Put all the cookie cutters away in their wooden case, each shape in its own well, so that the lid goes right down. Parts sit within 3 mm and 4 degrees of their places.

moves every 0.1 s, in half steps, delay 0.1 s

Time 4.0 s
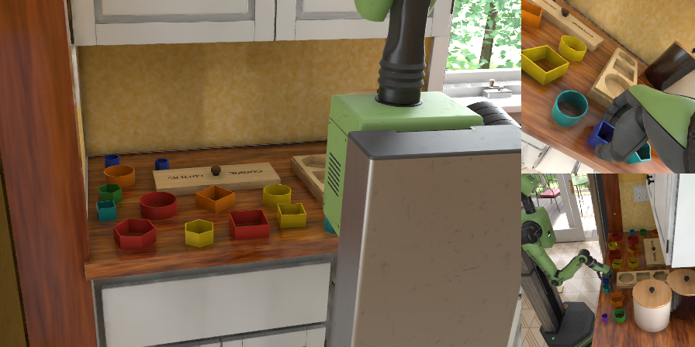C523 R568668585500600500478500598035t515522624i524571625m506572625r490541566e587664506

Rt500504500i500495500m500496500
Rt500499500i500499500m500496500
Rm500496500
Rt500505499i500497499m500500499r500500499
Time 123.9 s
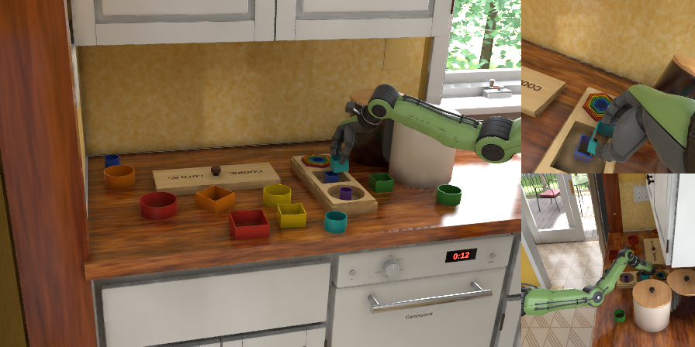C523 R556655647473596494478500598035t515520625i524568624m507572625r490543556e645624602

R480500480500490500500
hold
hold
hold
R515500490500506502500
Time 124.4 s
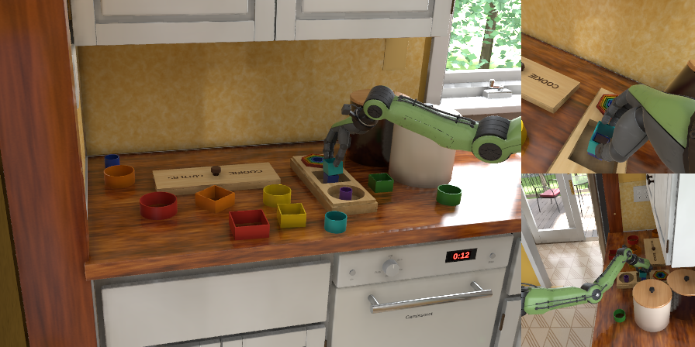C523 R553655644474596492472500596035t515520625i524568624m507572625r490543556e642623599

R536498480498516504500
R567500467499526508500
R588500455499532510500
R601502447499532510500
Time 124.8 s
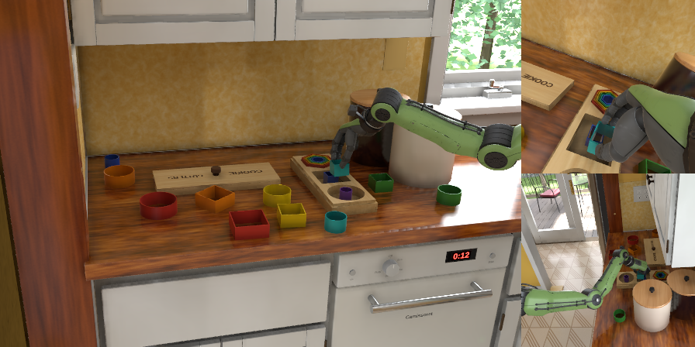C523 R559654640470595494481500598035t515520625i524568624m507572625r490543556e648629601

R601500445499530510500
R599500446499528508500
R595502446499524506500
R580502456498518502500t501512498i500501501
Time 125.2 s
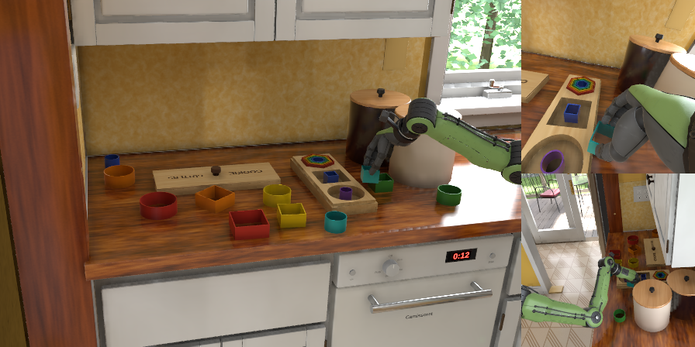C523 R579654630462592501502500600035t515520625i524568624m507572625r490543556e666640605

R559500468500512500500
R530500483
hold
hold
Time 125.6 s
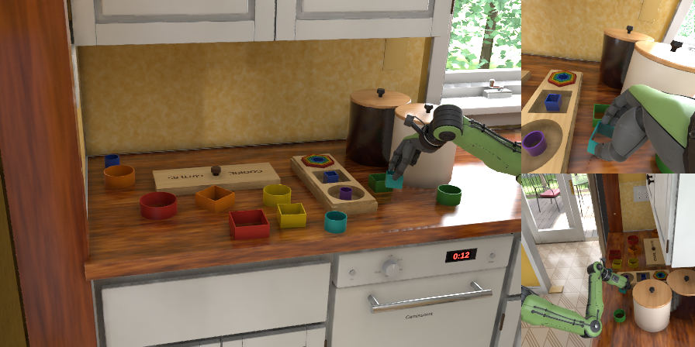C523 R592654623460592505511500599035t516520625i524568625m507572625r490543556e674643607

R498500498500500498500
hold
R500500500
R502506502
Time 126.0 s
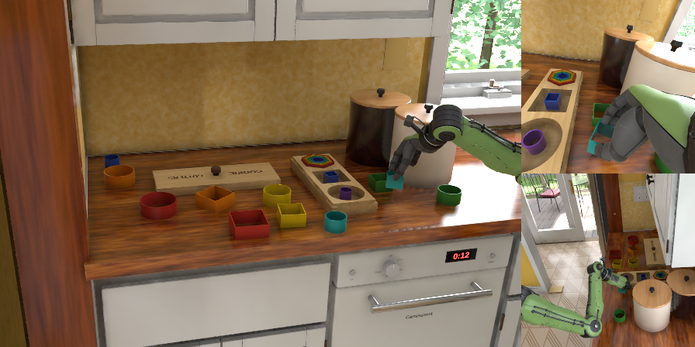C523 R592655623461592504511500599035t516520625i524568625m507572625r490543556e674643607

R504514504500502500500
R504524504500500500500
R500528502500496500500t499511498
R500530500500494500500
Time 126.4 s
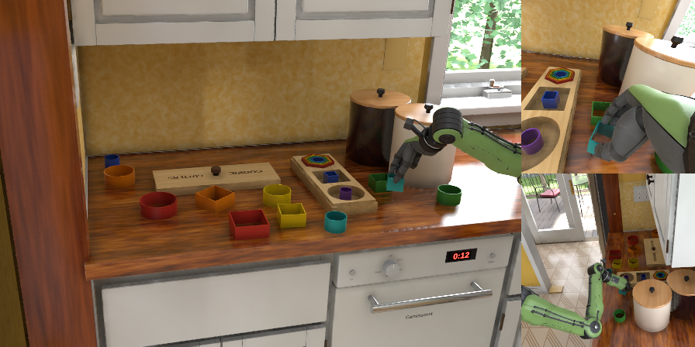C523 R593657623461592504512500599035t516520625i524568625m507572625r490543556e675643607

R500530500
R500526500500496500500
R500522500500496500500
R500516498500496500500
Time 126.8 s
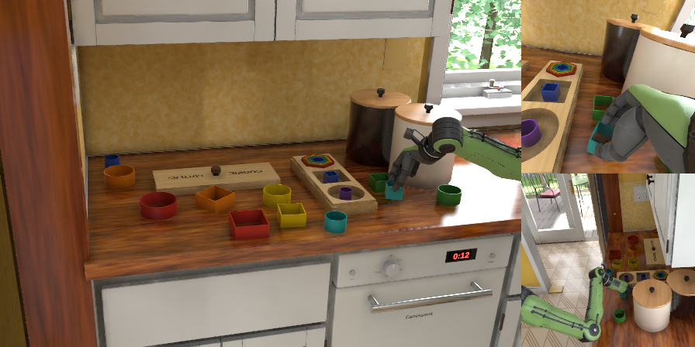C523 R593663624461592503509500600035t516520625i524568625m507572625r490543556e678645607

R500512498
hold
hold
hold
